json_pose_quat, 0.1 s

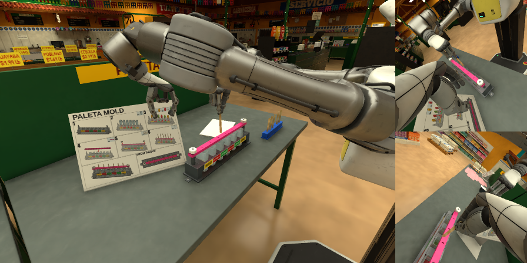R 558 121 1052, -1 4 -100, 0 100 4, 0, tips 17 44 134, 18 57 136, 7 48 67, -11 47 60. L 641 345 1086, 0 1 -100, 29 96 0, 41, tips 14 -22 134, 25 -79 136, 7 -80 135, -11 -43 71. Base. Camera 122 742 1328, 60 -67 -44, -75 -67 -1
{"right": {"position": [0.558, 0.121, 1.052], "rotation": [0.004, 0.002, -1.000, -0.022], "gripper": 0.000, "thumb": [0.017, 0.044, 0.134], "index": [0.018, 0.057, 0.136], "middle": [0.007, 0.048, 0.067], "ring": [-0.011, 0.047, 0.060]}, "left": {"position": [0.641, 0.345, 1.086], "rotation": [0.001, -0.148, -0.989, -0.002], "gripper": 0.041, "thumb": [0.014, -0.022, 0.134], "index": [0.025, -0.079, 0.136], "middle": [0.007, -0.080, 0.135], "ring": [-0.011, -0.043, 0.071]}, "base": [0.000, 0.000, 0.000]}

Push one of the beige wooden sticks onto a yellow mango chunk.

{"right": {"position": [0.565, 0.173, 1.055], "rotation": [-0.001, 0.000, -1.000, -0.027], "thumb": [0.018, 0.055, 0.131], "index": [0.020, 0.045, 0.132]}, "left": {"thumb": [0.014, -0.023, 0.134], "index": [0.025, -0.080, 0.135]}}
